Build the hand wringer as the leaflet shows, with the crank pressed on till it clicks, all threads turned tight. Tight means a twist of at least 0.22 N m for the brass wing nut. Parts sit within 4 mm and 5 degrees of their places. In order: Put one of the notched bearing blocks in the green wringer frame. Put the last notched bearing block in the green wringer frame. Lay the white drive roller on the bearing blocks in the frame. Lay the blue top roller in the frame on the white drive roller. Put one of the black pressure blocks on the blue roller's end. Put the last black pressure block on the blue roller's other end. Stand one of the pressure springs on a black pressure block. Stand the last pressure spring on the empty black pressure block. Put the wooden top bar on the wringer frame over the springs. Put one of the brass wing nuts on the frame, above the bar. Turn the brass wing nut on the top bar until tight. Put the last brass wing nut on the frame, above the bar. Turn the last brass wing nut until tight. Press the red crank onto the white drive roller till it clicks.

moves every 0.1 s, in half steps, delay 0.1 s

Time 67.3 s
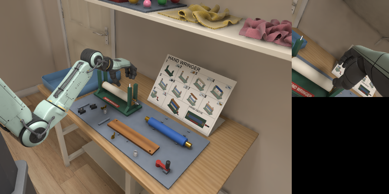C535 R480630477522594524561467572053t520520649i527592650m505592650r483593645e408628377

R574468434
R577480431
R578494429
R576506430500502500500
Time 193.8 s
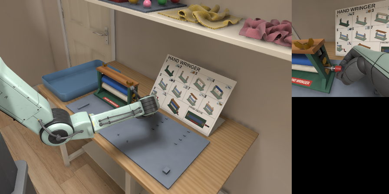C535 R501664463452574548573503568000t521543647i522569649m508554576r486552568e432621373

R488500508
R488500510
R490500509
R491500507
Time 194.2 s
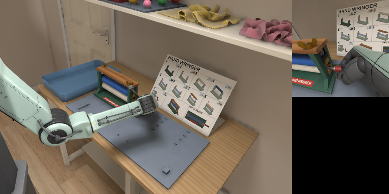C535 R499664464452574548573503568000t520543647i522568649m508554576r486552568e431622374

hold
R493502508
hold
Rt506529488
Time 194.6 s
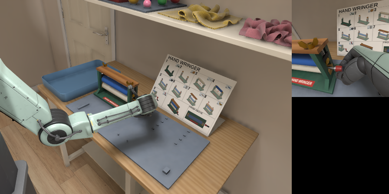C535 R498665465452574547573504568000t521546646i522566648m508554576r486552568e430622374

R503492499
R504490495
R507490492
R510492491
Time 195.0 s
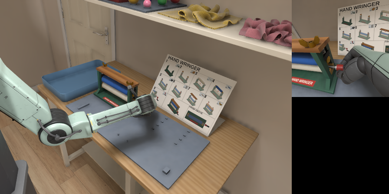C535 R498665465452574547573504568000t521549645i523563647m508554576r486552568e430622374

R512490490
R512490490
R512490490
R513490488
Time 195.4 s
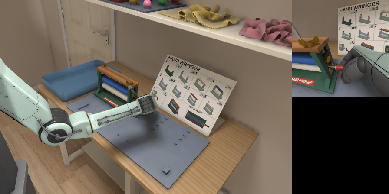C535 R498665465452574547572504569000t522548646i523563647m508554576r486552568e431622374

hold
hold
R507494494t502513495i502487495
R501498498t499500500i500499500
R500498500t500499500i500501500
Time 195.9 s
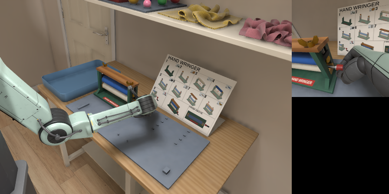C535 R498665465452574547573503569000t522548646i523563647m508554576r486552568e431622374

hold
R501498498t501500499i500500499
hold
Rt501496500i500504500m500500501r500500501
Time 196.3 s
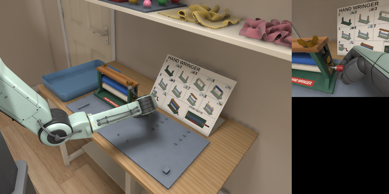C535 R498665465452574548573503568000t521545646i523566647m508554576r486552568e430622374

Rt500488501i498513501m500501504r500498505
Rt499481502i497520502m500499505r501497508
Rt498486502m500499509r501497508
Rt499493501i499506501m500499505r500499506
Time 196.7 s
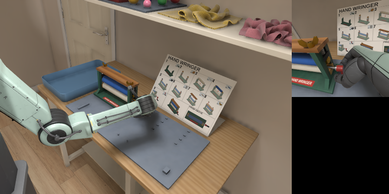C535 R498665465452574548573503568018t521531647i520582649m508553580r486549574e430622374

Rt499499501m499500507r500500504
Rm499499504
Rm500499504
Rm500500502
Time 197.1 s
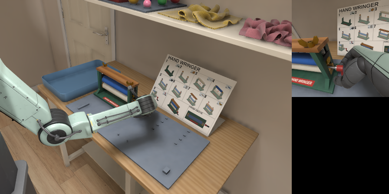C535 R498665465452574548573503568022t520527649i520585650m508552589r487548579e430622374

hold
R501496498
R509476486
R517452472
R517434460497500497500
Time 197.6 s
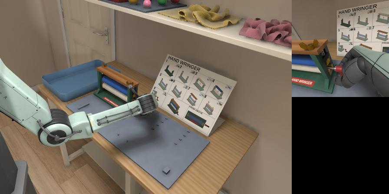C535 R500661463452574548573503568022t520527649i520585650m508552589r487548579e430622373

R510426450492500493500
R498424442487500489500
R489424438485498484500
R488436446485498484500
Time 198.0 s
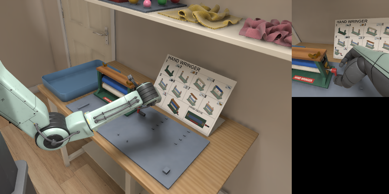C535 R501646451458580543574502568022t520527649i520585650m508552589r487548579e430623370

R490454458487498489500
R494476476493498495500
R498492493
hold
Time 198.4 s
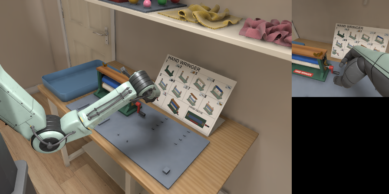C535 R500637443465586537574501568022t520527649i520585650m508552589r487548579e428624368

R499500502
hold
hold
hold
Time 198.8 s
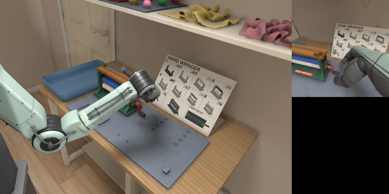C535 R500637443464586536573502568022t520527649i520585650m508552589r487548579e428624368

hold
hold
hold
hold
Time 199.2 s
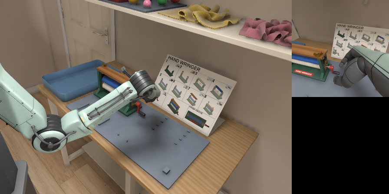C535 R500637443464586536573502568022t520527649i520585650m508552589r487548579e428624368

hold
hold
hold
hold
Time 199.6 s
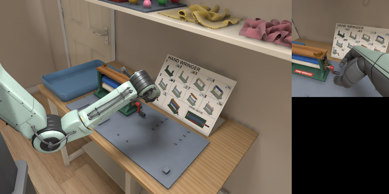C535 R500637443464586536573502568022t520527649i520585650m508552589r487548579e428624368

done
